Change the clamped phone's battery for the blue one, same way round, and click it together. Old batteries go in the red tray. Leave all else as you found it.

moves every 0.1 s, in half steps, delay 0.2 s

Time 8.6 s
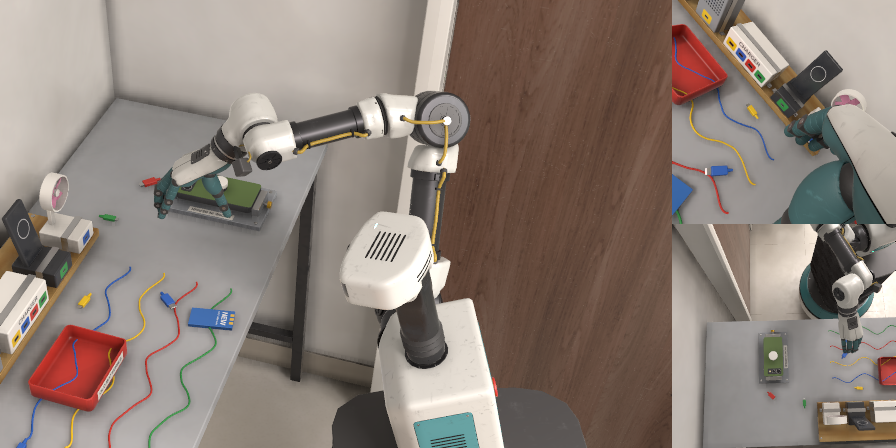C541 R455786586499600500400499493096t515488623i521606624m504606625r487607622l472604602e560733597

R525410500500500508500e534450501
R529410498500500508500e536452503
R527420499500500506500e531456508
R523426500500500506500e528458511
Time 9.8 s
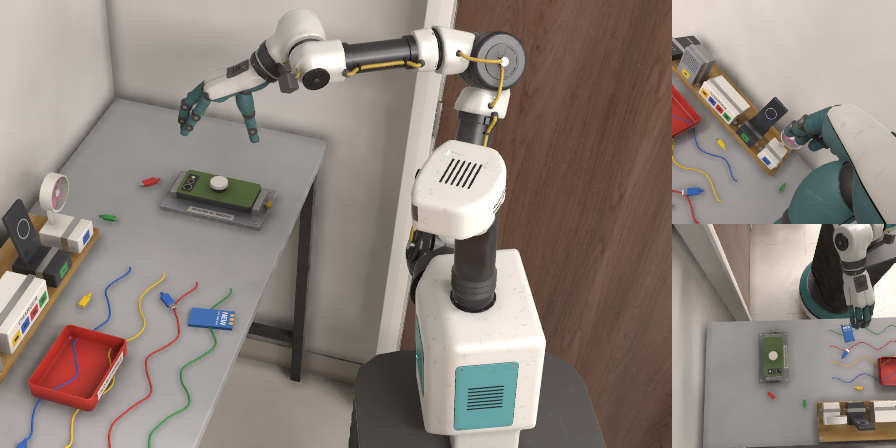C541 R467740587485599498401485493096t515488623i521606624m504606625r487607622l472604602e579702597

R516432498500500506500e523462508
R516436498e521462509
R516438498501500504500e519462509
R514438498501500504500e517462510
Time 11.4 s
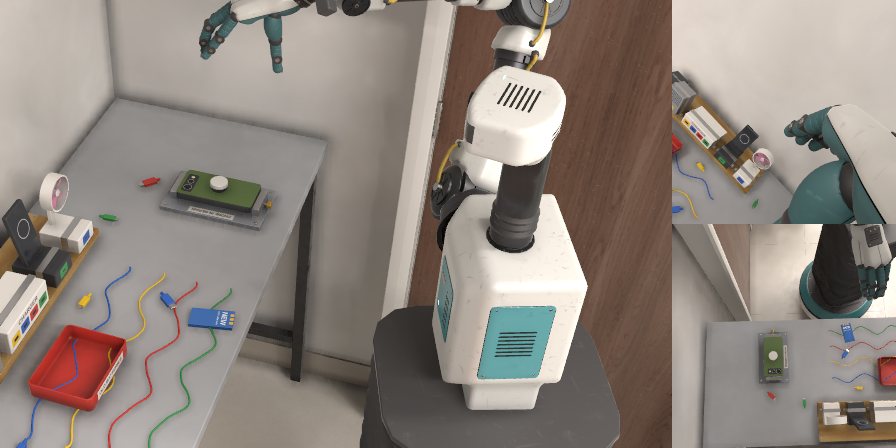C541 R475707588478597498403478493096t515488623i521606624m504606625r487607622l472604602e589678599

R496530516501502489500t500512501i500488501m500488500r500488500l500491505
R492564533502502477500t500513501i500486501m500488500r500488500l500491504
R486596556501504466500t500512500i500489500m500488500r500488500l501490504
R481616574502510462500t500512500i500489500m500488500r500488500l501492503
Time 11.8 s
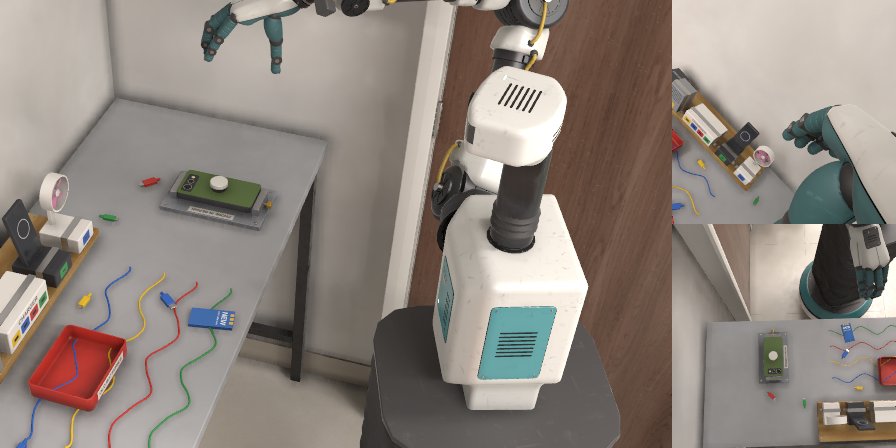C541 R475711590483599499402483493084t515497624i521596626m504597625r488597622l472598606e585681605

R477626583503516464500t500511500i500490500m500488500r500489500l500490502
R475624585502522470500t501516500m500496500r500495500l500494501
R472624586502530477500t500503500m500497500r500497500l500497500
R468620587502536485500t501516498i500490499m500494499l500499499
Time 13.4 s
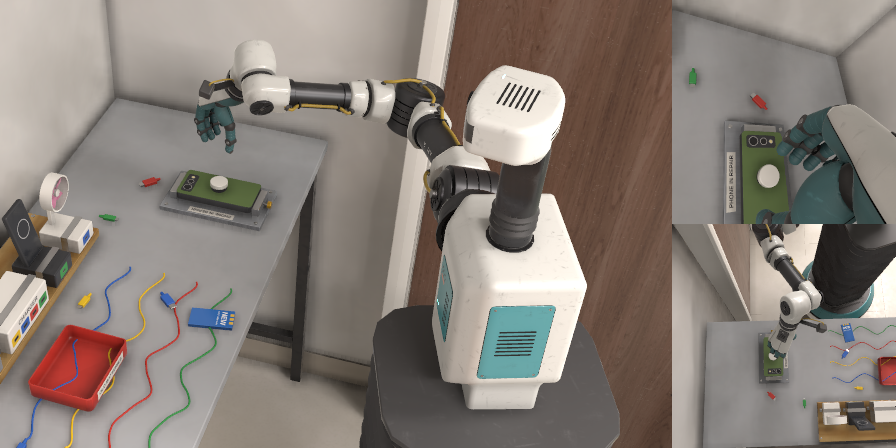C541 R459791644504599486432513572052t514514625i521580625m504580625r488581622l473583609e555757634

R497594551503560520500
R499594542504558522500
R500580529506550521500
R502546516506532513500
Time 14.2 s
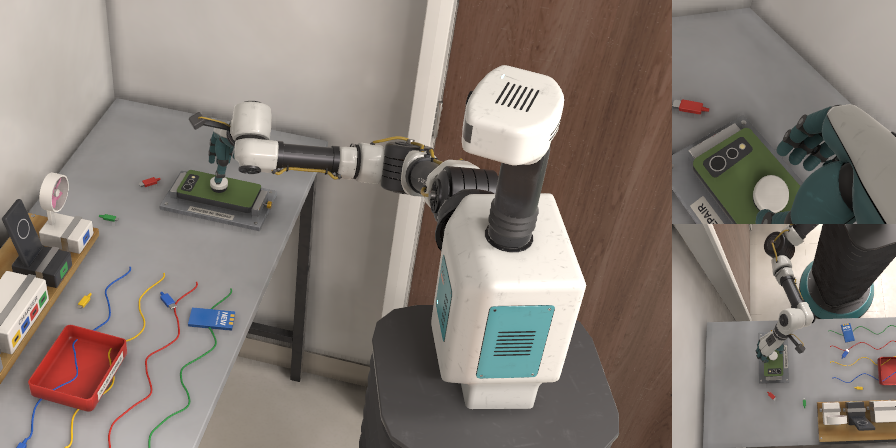C541 R457818658478597495480500598052t514514625i521580625m504580625r488581622l473583609e553784624

hold
hold
hold
R503492495
hold
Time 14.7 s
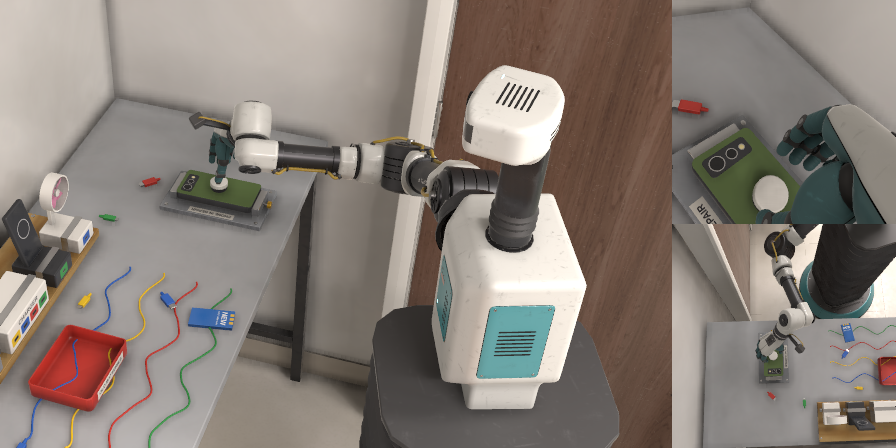C541 R457818658478597495480500598052t514514625i521580625m504580625r488581622l473583609e553784624

hold
R501496496
hold
hold
R504518499t501501500i500499500m500499500r500499500l500499500
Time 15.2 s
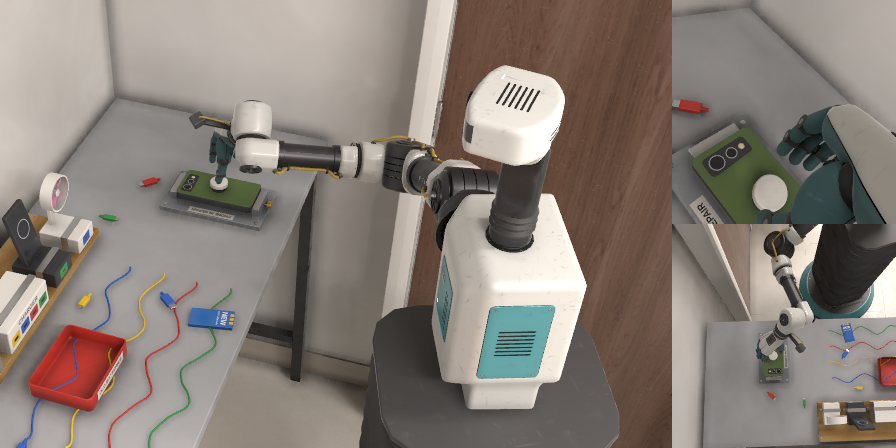C541 R457817657478597495480500598052t514514625i521580625m504580625r488581622l473583609e553784624

R506538500
R506546500502500499500r500499500
R502536499
R501520498
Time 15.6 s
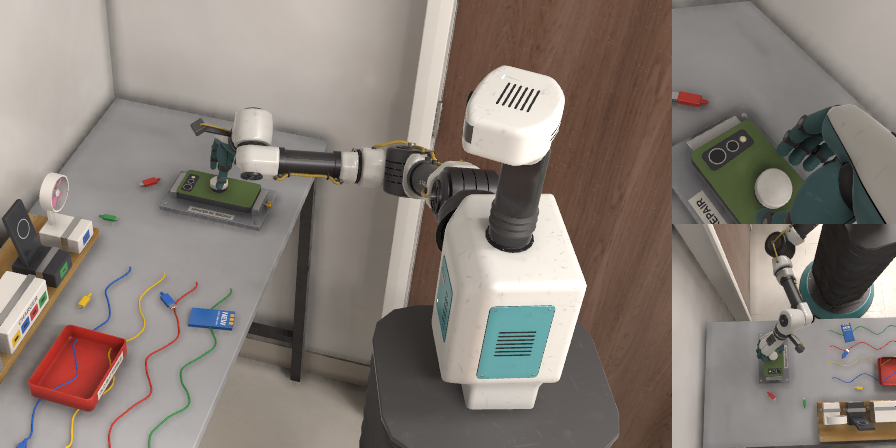C541 R458824658478597495480500598050t515514625i521580625m504579625r488580622l473582609e554787622

hold
R501496498
Rt500505500i500495500m500495500r500495500l500494500
hold
Rt500505500i500495500m500495500r500495500l500494500
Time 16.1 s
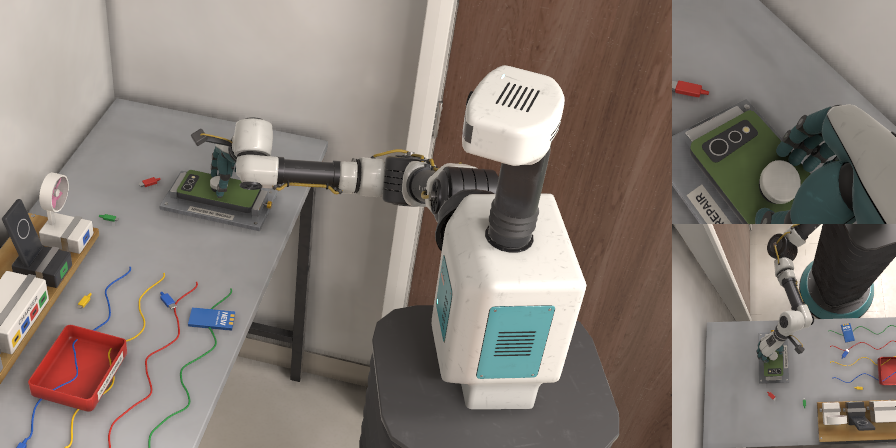C541 R458827658478597496480500598050t515514625i521579625m504579625r488580622l473582609e554790621

Rt500504500i500496500m500495500r500495500l500494500
Rt500504500i500496500m500495500r500495500l500494500
Rt500504500i500496500m500495500r500495500l500494500
Rt500505500i500496500m500499500r500495500l500495500
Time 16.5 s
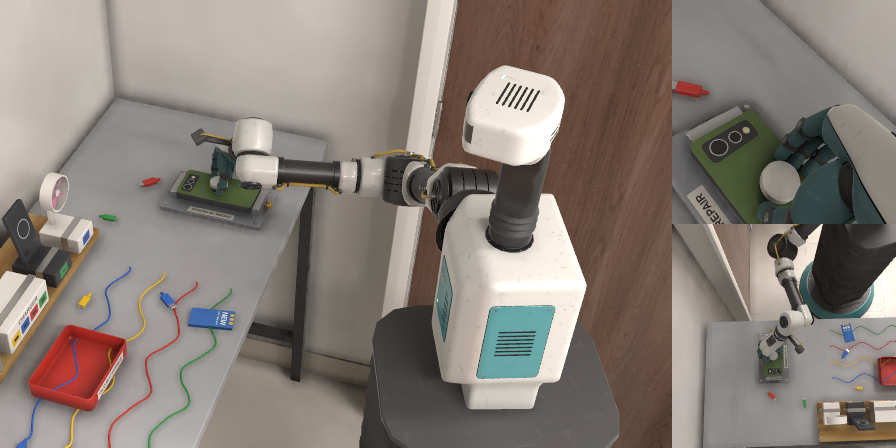C541 R458827658478597496480500598036t515521625i521572625m504572625r488572622l472572609e554790621

Rt500501499i500501500r500495500l500498500
Rt501521494i500490498m500493498r500497500
Rt504540483i499479493m500487495
Rt507551472i499471489m501483493
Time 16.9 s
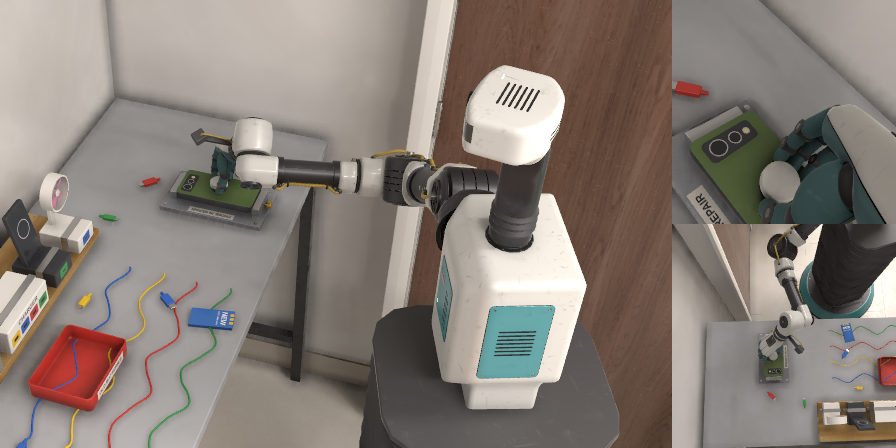C541 R458827658478597496480500598034t515523624i521571625m504571626r488566622l472568609e554790621

Rt507549473m501483493
R502492499t506549473i499471489m501481493r500498500l500498500
R500476500
R500460500r500499500
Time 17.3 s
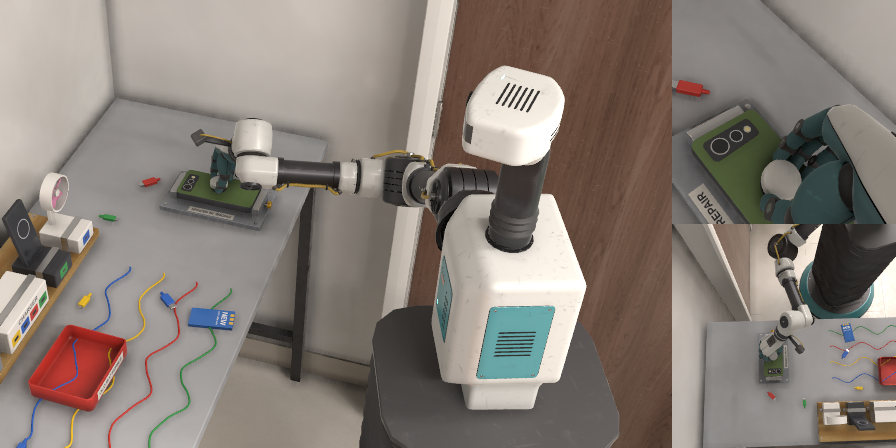C541 R458827657478597496480500598029t517527624i522570625m504571625r488565622l472568609e554790621

R502446499
R503454497t505543479i497474491m501482493
R501470498t504536484i497478493m501484494
Rt504535485
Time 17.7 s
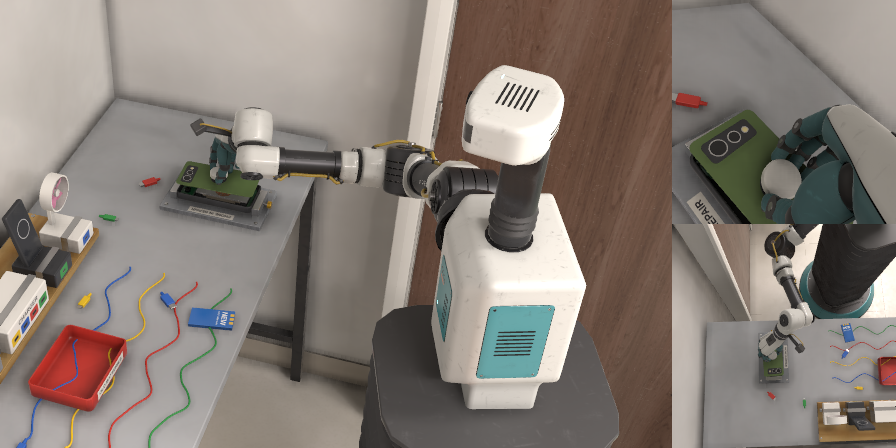C541 R458819658478597496480500598029t516527624i524570625m504571626r488564622l472566609e554784624

hold
hold
hold
R509496527t503533487i498480494m500485495
R515498556t502527491i498484496m500487496
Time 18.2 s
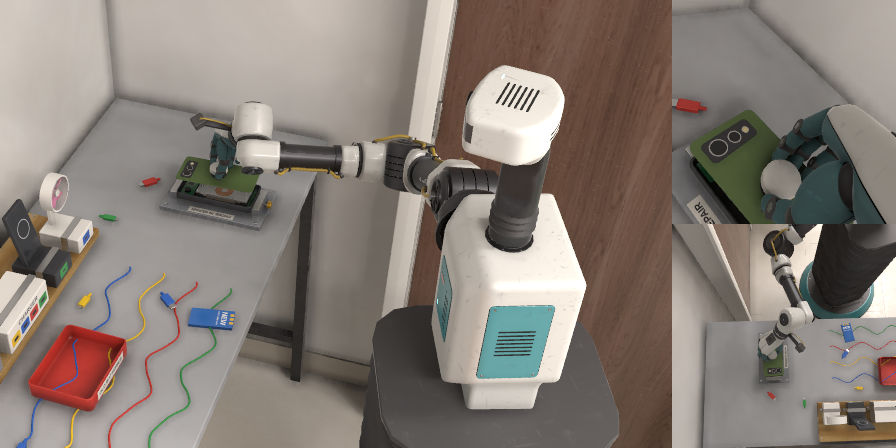C541 R458818658478597496480500598029t516526624i523570625m504571626r488564622l472566609e554783625

R523506585t502524492i498485496m500488496
R524518595m501488496
R525530599t502519495i499488497m501490497
R523540591501500502500t502520495i499487497
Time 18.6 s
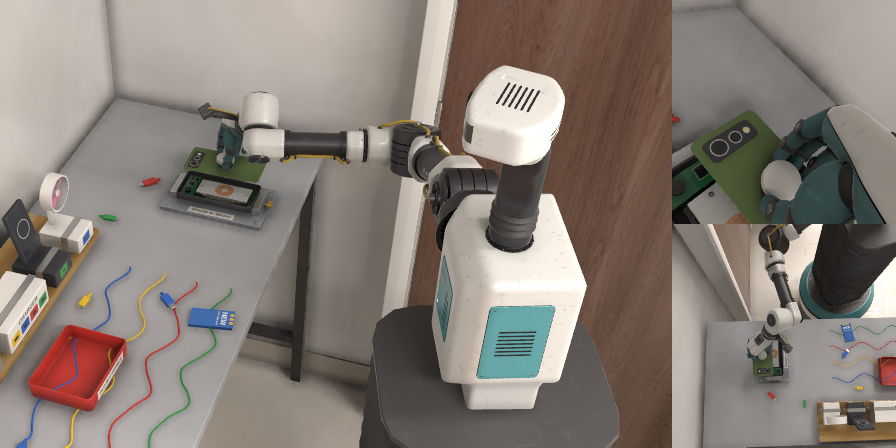C541 R462820674478598495480500598030t516526624i521570625m503571626r488564622l472566609e557776629

R519550571t502521494
R513556548
R508548523i499488497
R503534503t501516496i499491498m501493498
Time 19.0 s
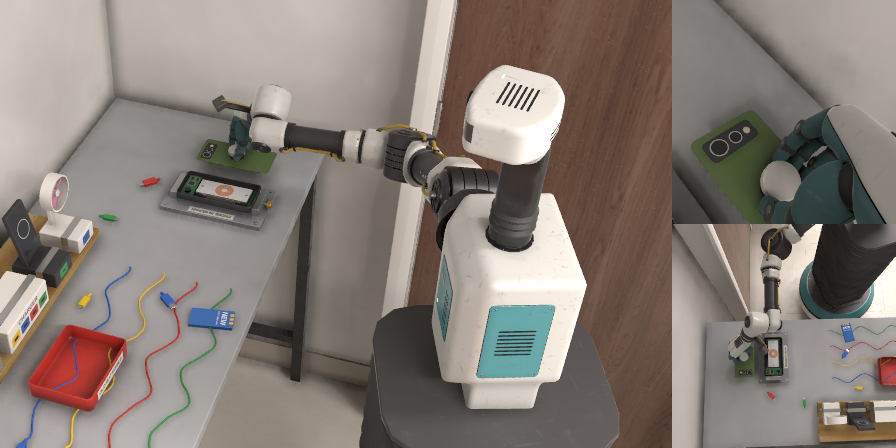C541 R465831690478597495480500598030t516525624i521570625m504571626r488564622l472566609e552782625

R501514496t500505499i500497499m500498499
R501502496t500499500i500501500m500501500r500501500l500501500
Rt500497500i500503500m500503500r500504500l500504500
Rt500495500i500505500m500505500r500506500l500506500
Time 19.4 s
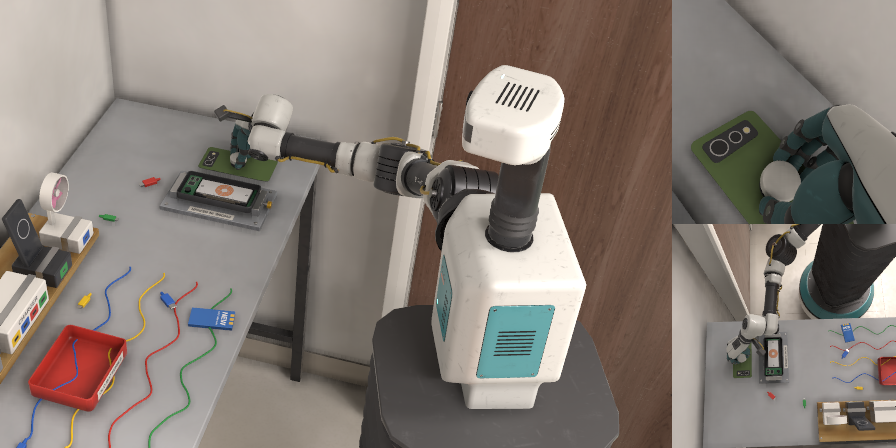C541 R465835691478597496480500598033t516523624i521571625m504571626r488565622l472566609e550785623

Rt500493500i500506500m500506500r500511500l500511500
Rt499496500i500503500m500506500
Rr500506500
R503494497t499495500i500504500m500508500r500508500l500507500
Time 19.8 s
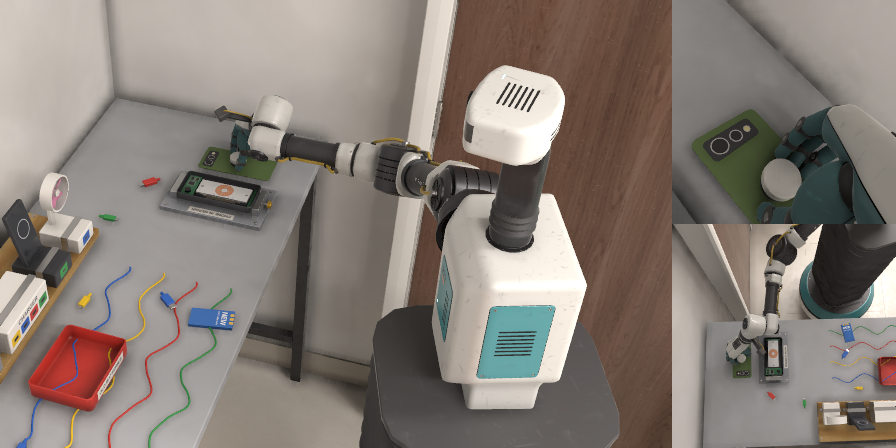C541 R465836691478597496480500598045t516517624i521577625m504577625r488575622l472577609e550785623

R503484497t500483500i500516500m500521499r500519499l501514499
R501474498t500481500i500518500m500522499r500522499l501515498
R501468498t500487500m500511500r500513500
R501468496m500500501r500503500l500505498
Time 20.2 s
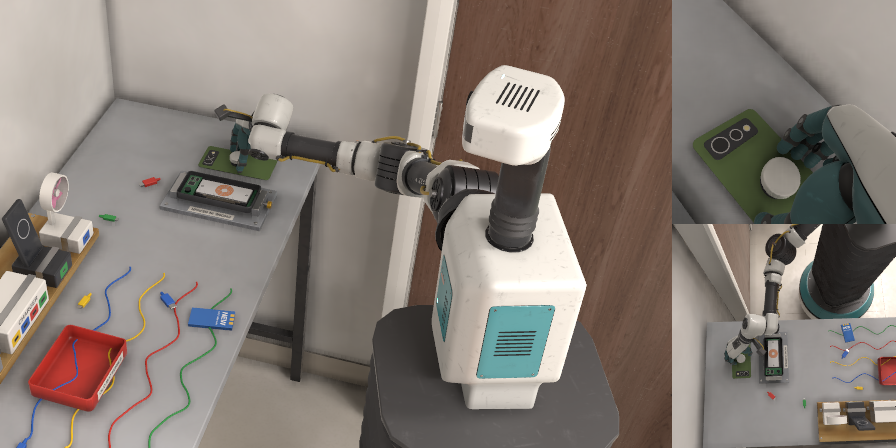C541 R466834691478597496480500598076t515503625i521591626m504596625r488593621l473592608e551784624

R503478497
R503488497m500498500l499502499
hold
hold
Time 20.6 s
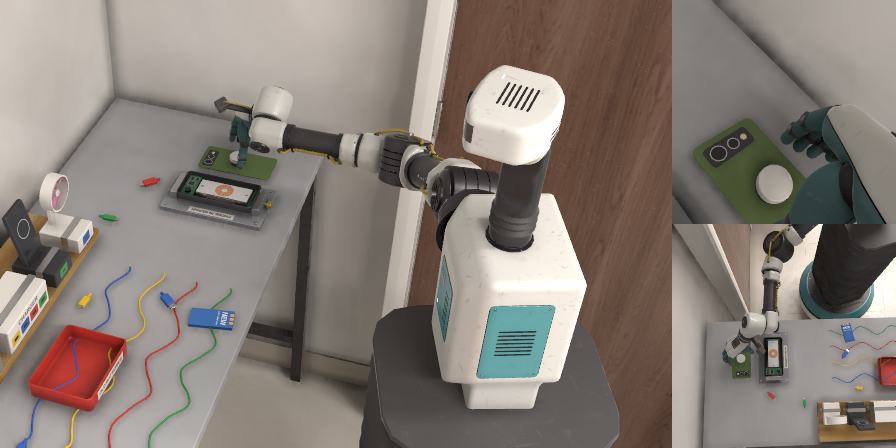C541 R466830691478597496480500598083t515498625i521596625m504596626r488596621l473595607e552781625

hold
Ri499501500m500499500
Rt500497500i498503500m500486498r500492500l500501500
Rt500494499i496506499m501461482r500467492l502482503
Rt500492499i495508499m502455463r501449470l505453492
Rt500493499i496506499m502467459r502457454l507446466
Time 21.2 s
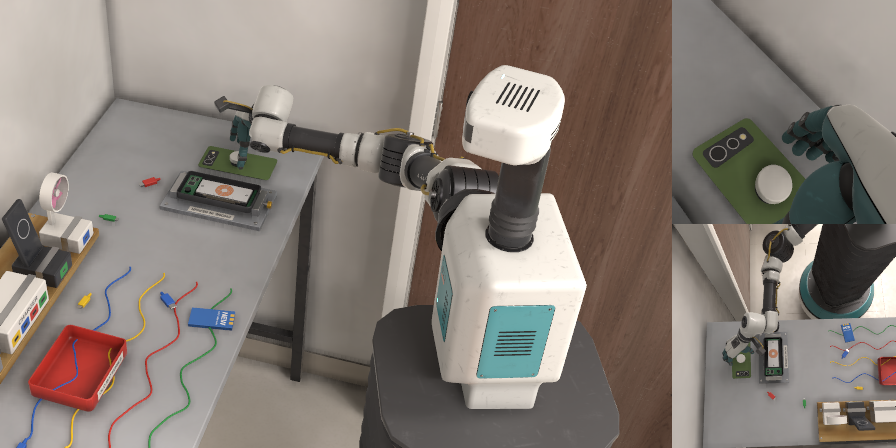C541 R466830691478597496480500598078t515495624i519599625m504576621r488582620l473590609e552781626

Ri498503499m501487472r502480457l504469453
Rl500493467
Rm500499494l499502487
Rm500500496r500500498l501500498
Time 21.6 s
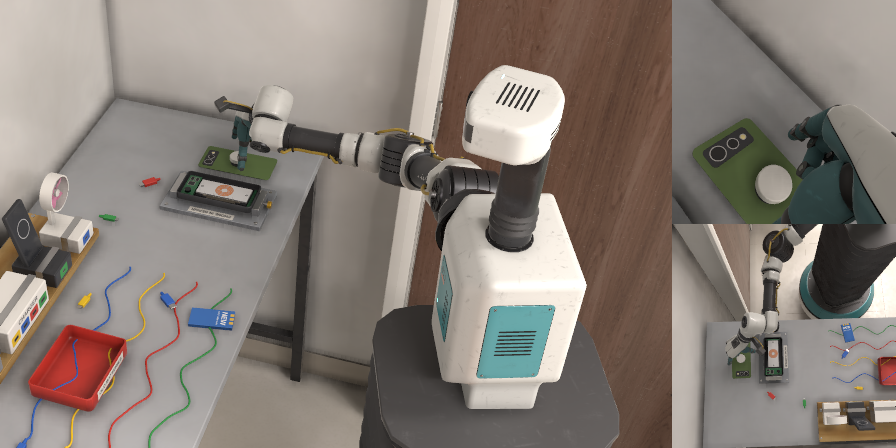C541 R466830691478597496480500598070t515488623i515603625m506544579r490540569l478539565e552781626

Rr500500498l501500496
Rl501499497
Rl500500498
Rl500500499
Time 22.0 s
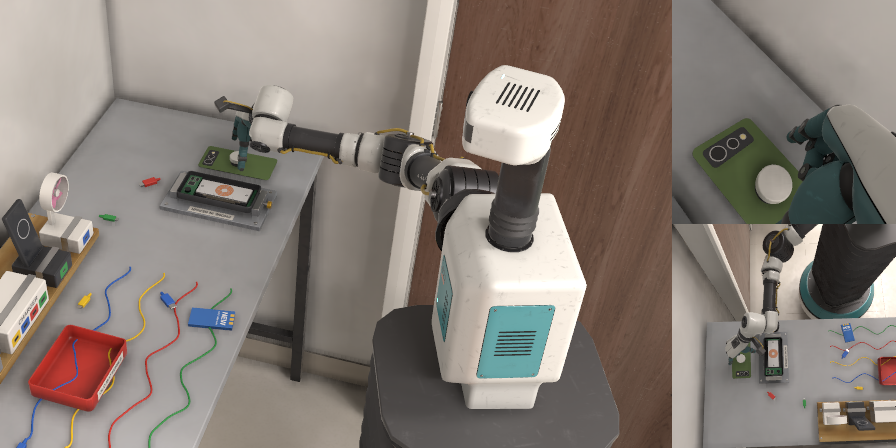C541 R466830691478597496480500598070t515488623i515601625m506544575r490540566l479539561e552781626

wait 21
R501480479500506506500t500516501i499489500
R499464459499514511500
R498464440498522517500t500514501i500490500
R499474428497526521500t500512500i500490500
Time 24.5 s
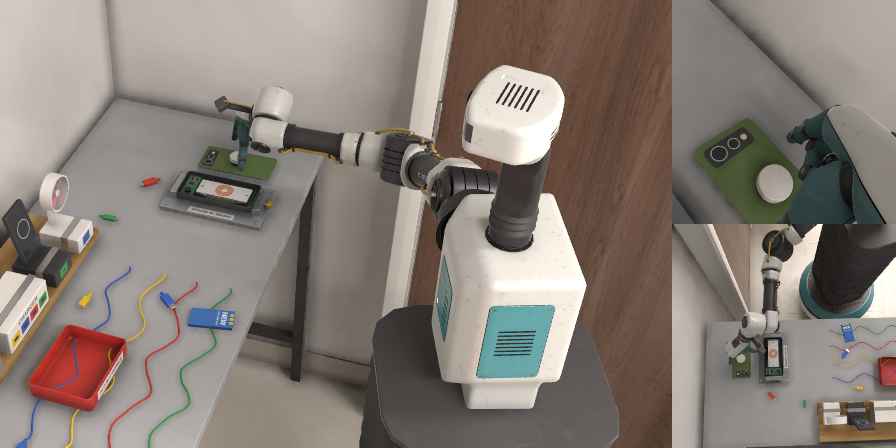C541 R465828688475597496483499598057t515497624i515595626m506544575r490540566l479539560e556777628

R497484420498526523500t500513500i500488500
R497488418498526523500t500511500i500490500
R495494421498528523500t500503500
R496496422500528525500t500502500i500497500
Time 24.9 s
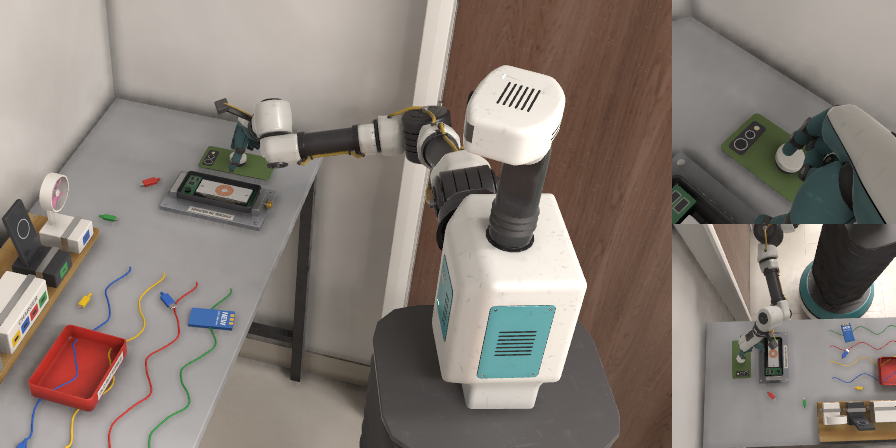C541 R464823674460592501501499600034t515514625i515581626m506544575r490540566l479539560e563767633

R494502431502524522500t500500499i500497500
R496506445502520516500t501508499i501490499m500500498r500500499l500500498
R497506466t500503500i500495500m500500499r499500500l500500499
R498500486501504504500t500499501i500502500m501500500r500500501l500500501
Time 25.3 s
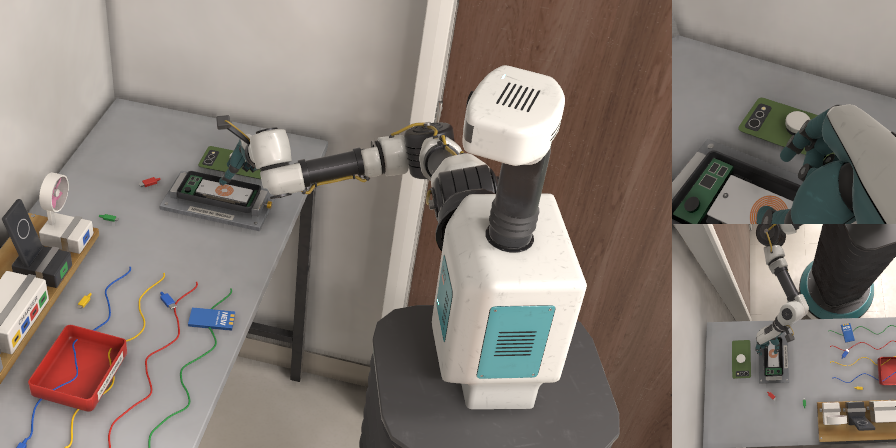C541 R462823659447584511520500598028t515517624i515576626m506544574r490540566l479539560e564785625

Rm500500501r500500501l500500501
Rt500498500m500500501
hold
hold
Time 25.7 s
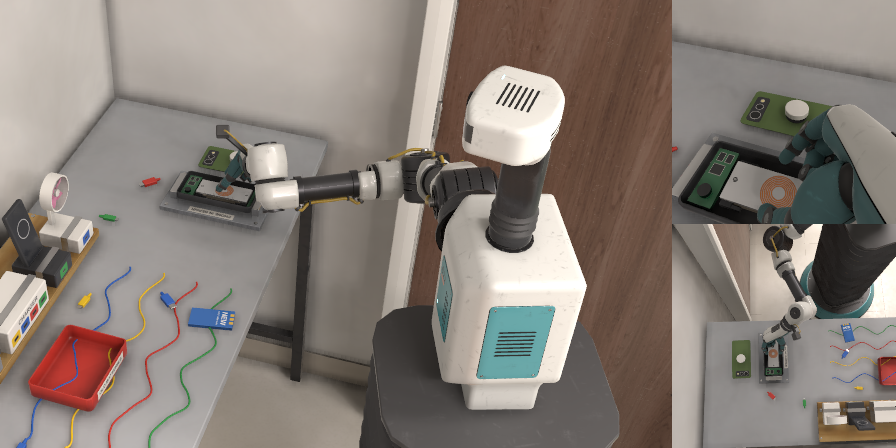C541 R462824657445583513523500597027t515518625i515576626m506544574r490540566l478539560e563788623

R499512498
R502526499
R502530499
R501522498
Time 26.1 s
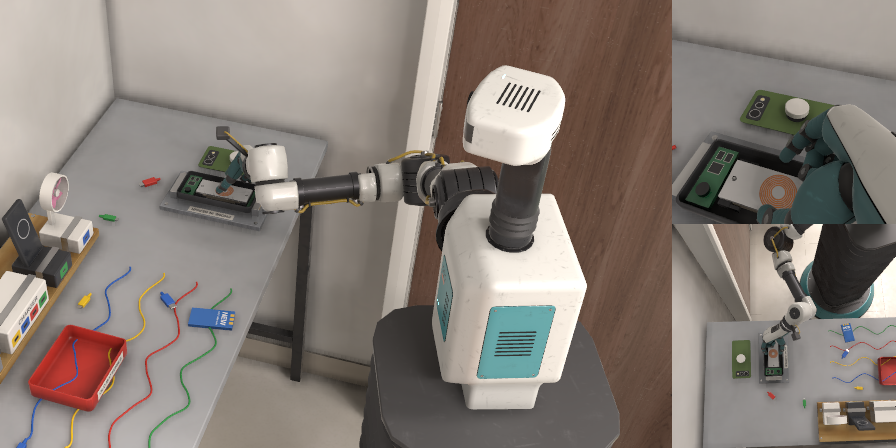C541 R462827657445583513523500597028t515517624i515576625m506544574r490540566l478539560e563791621

R499512496
hold
hold
Rt500506500i500495500
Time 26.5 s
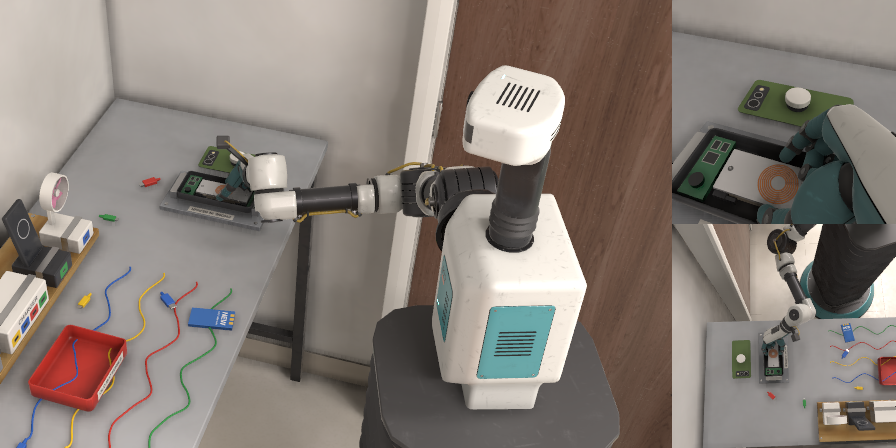C541 R462830657445583513523500597027t515518624i515576625m506544574r490540566l478539560e563795619

hold
Ri500495500
Rt501508498i501491498m500500499r500500499l501500499
Rt500507499i500492499m500500498r500500498l501501498
R502496499t500508499i501492499m500500497r500500497
R502496499t500506499i501494499l500500498
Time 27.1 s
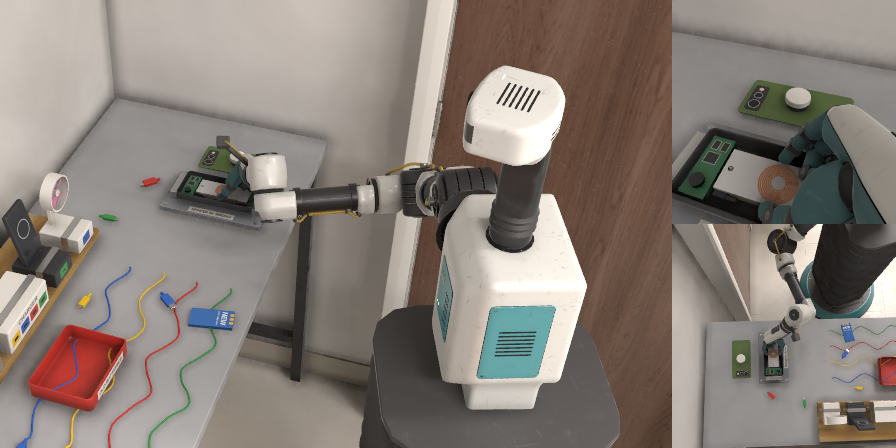C541 R462830657445582513523500597019t516524624i516571625m506544573r490540565l479539559e563794619

R501494498t499506499i500494499m500500498r500501498
R499492498t499507498i500493498l500500499
Rt500508498i501491498m500500498r500501498l500501499
Rt500510498i501490498m500500497r500500498l500501498
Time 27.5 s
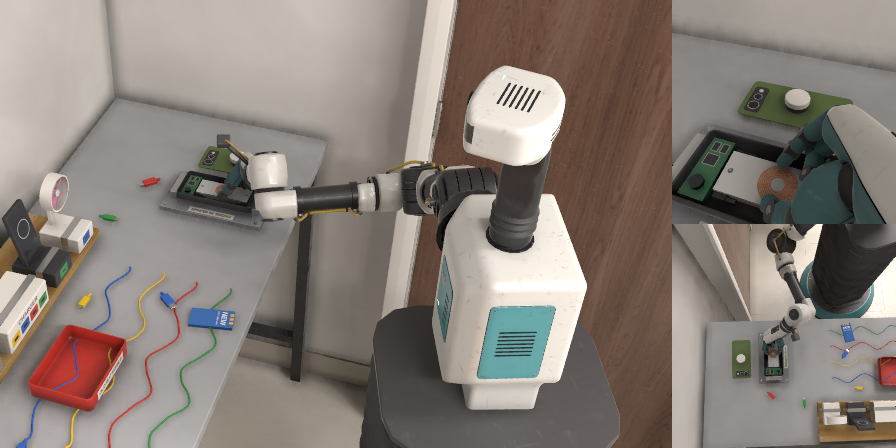C541 R462829657445583513523500597015t515526624i515568625m506544570r490541563l479539557e563793620

R501496498t501511498m500500497r500500497l500501498
Ri501489497m500500497l500501498
Rt501511497m500500497r500501497l500501498
Rm500500497l500501498
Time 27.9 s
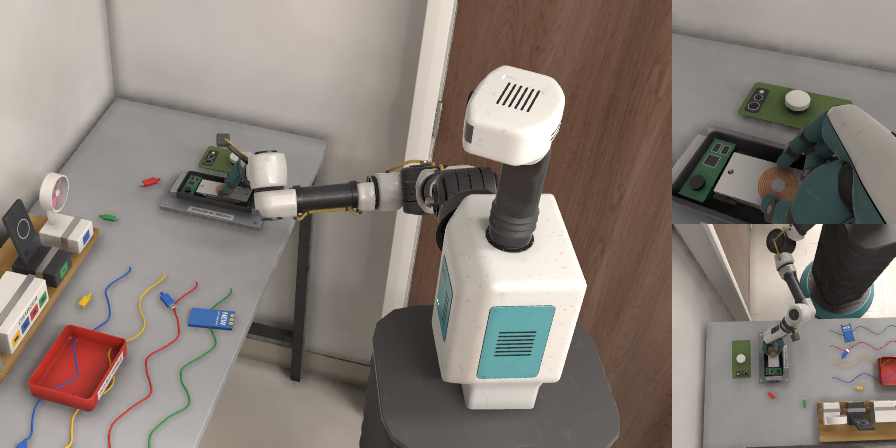C541 R462829657445583513523500597014t515527624i515568625m506544567r490541560l478541555e563793620

R501494498
R501492498m500501498r499501498l500500498
R499492498
R499490498
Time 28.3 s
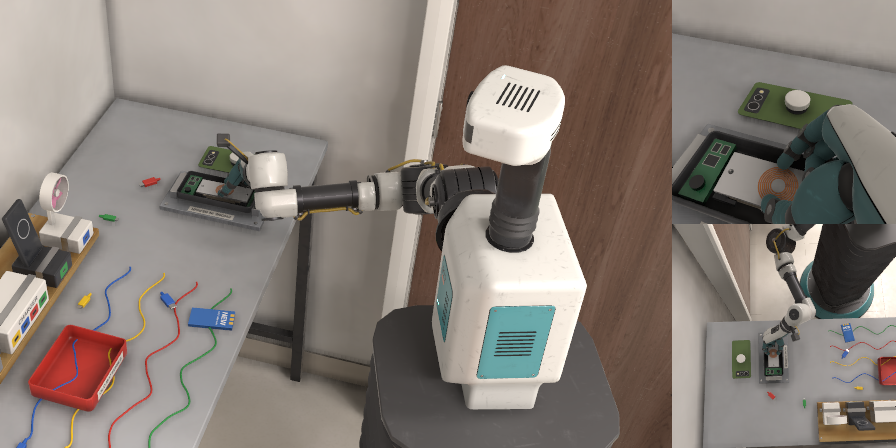C541 R462829657445583513523500597015t516526624i515568625m506544564r490542557l478542552e563793620

R501488498
R503488497
R501486498
R499480498
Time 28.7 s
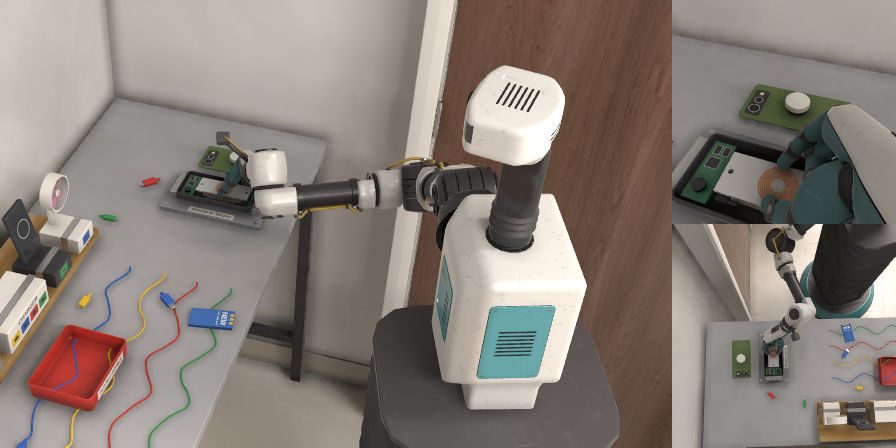C541 R462828657445583513523500597015t516526624i515568625m506545563r490543556l478542551e563791621

R499474498
R494472487
R480476464
R463486441
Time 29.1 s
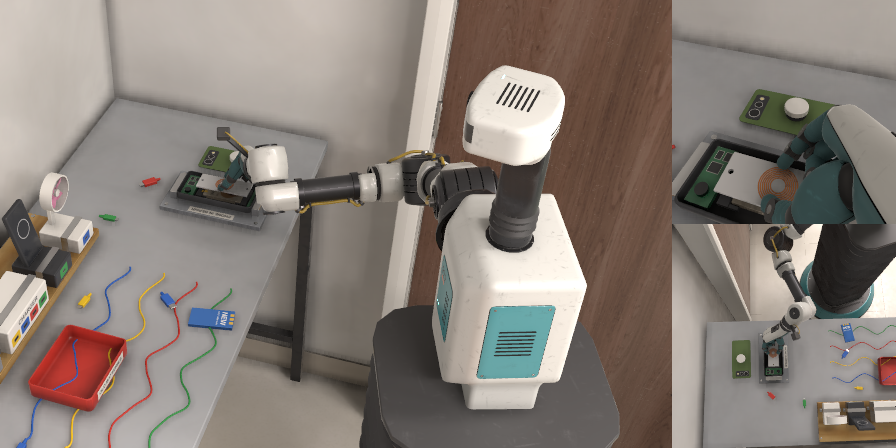C541 R462824657445583513523500597015t516526624i515568625m506545563r490543556l478542551e563789623

R450502420t501513497i502487497
R443516410
R443528410t501516495i502484495
R451542420t501512497i501489497r500501499
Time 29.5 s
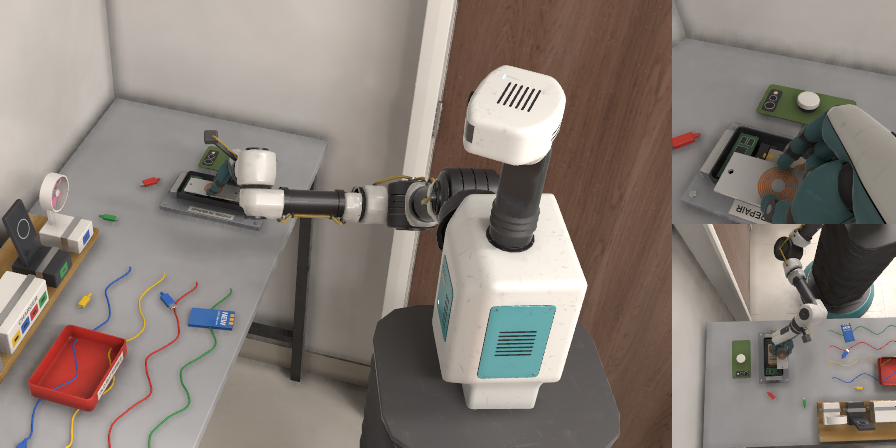C541 R454823644445583513523500597015t516526624i516568625m506545563r489543556l478542551e550807604

R465554439
R479552462500498500500
R493538483
R501522496t501510497i501491497m500500501r500499501
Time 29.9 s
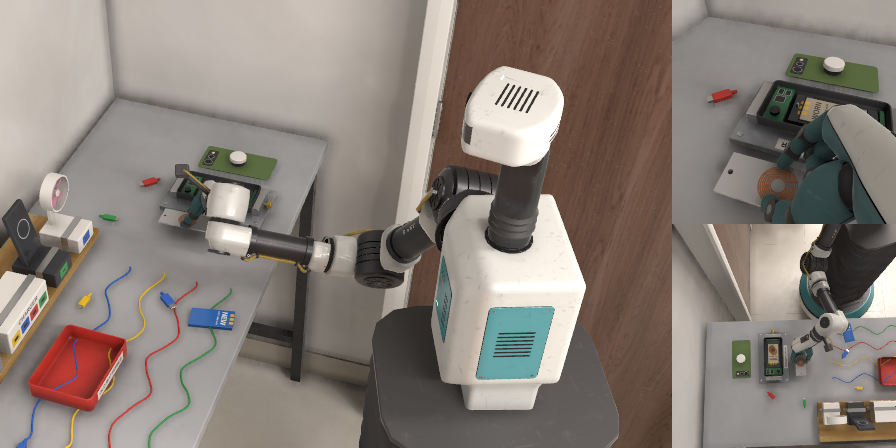C541 R444833629446583513523500597015t516526624i516568625m506545563r490543556l478542551e541815586

Rt500503499i500498499m500499505r500498503l501498502
R502498499t500494500i500505500m500501507r500499505l501499505
Rt499491501i499508501m500499509r500499506l501499505
Ri499508501m500499507r500499504
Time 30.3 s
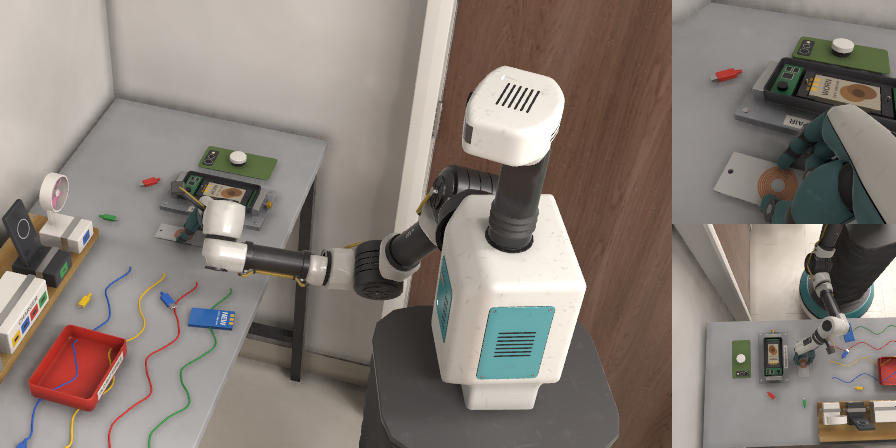C541 R443837628446583513522500597015t516526624i516568625m506544566r490542558l478540552e542816584

Rm500499504r500500502
Ri500501500r500500502l500500502
Rr500500502
Rr500500502l500500502
